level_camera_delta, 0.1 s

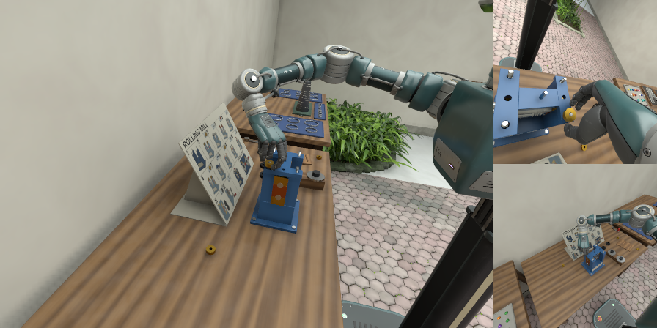R 96 377 694, -1 100 -1, 67 0 -74, 34, tips 14 22 124, 23 71 125, 6 71 125, -10 41 61, -22 40 55. Base. Camera 1362, 4 49 87, 100 -8 0

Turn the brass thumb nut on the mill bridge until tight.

R500498499501442499500t500500501i501500501m500500500r500500505l500500502 B500500500
